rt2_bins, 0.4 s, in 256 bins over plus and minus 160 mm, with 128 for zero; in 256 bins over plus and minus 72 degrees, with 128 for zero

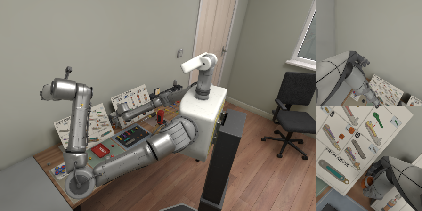R 778 -255 55, 0 0 -100, 97 -23 0, 34, tips 14 25 134, 26 74 135, 6 76 135, -11 47 60. L 642 279 648, 27 -73 -62, -92 -38 5, 104, tips 9 10 133, 25 -112 135, 6 -113 135, -11 -113 131. Base. Camera -113 878 1152, 34 -77 -53, -90 -43 5

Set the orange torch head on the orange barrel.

0 105 127 154 133 127 131 209 128 128 128 128 128 128 128 128 128 128 128 128 128 128 128 128 128 128 0 128 128 128 128 128 128 128 128 128 128 128 128 128 128 128
